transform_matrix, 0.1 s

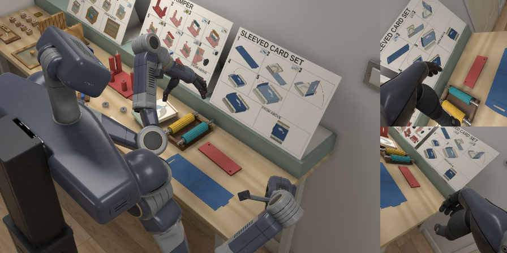R 428 -332 960, 14 25 -96, 83 50 26, 28, tips 15 24 125, 21 67 126, 4 68 125, -12 68 122, -27 70 109. L 505 104 1045, 0 0 -100, -81 59 0, 96, tips 15 18 119, 21 -112 121, 4 -113 122, -12 -114 118, -28 -111 98. Base. Camera -353 -822 2067, 51 53 -67, 72 -69 -1
right matrix: -0.539 0.830 0.142 0.428 0.831 0.496 0.254 -0.332 0.140 0.255 -0.957 0.960; gripper: 0.028; thumb: 0.015 0.024 0.125; index: 0.021 0.067 0.126; middle: 0.004 0.068 0.125; ring: -0.012 0.068 0.122; little: -0.027 0.070 0.109
left matrix: -0.585 -0.811 -0.004 0.505 -0.811 0.585 0.002 0.104 0.001 0.005 -1.000 1.045; gripper: 0.096; thumb: 0.015 0.018 0.119; index: 0.021 -0.112 0.121; middle: 0.004 -0.113 0.122; ring: -0.012 -0.114 0.118; little: -0.028 -0.111 0.098
base: 0.000 0.000 0.000

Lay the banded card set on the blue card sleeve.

right matrix: -0.657 0.739 0.152 0.422 0.738 0.589 0.329 -0.312 0.153 0.328 -0.932 0.948; gripper: 0.022; thumb: 0.015 0.028 0.125; index: 0.021 0.065 0.126; middle: 0.004 0.064 0.125; ring: -0.012 0.065 0.122; little: -0.027 0.067 0.109
left matrix: -0.705 -0.709 -0.005 0.508 -0.709 0.705 0.004 0.131 0.001 0.006 -1.000 1.031; thumb: 0.015 0.016 0.120; index: 0.021 -0.109 0.122; middle: 0.004 -0.111 0.123; ring: -0.013 -0.114 0.118
